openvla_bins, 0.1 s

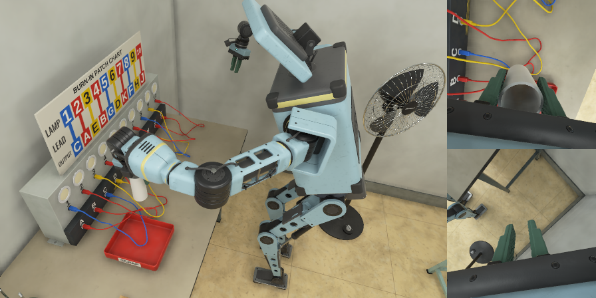R 58 -420 1679, -24 82 52, -66 -53 54, 22. L -293 104 1104, 2 60 80, 96 21 -18, 49. Base. Camera 1016, 5 -74 -67

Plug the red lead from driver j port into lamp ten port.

128 128 128 128 128 128 50 122 131 144 128 128 128 108 128 128 128
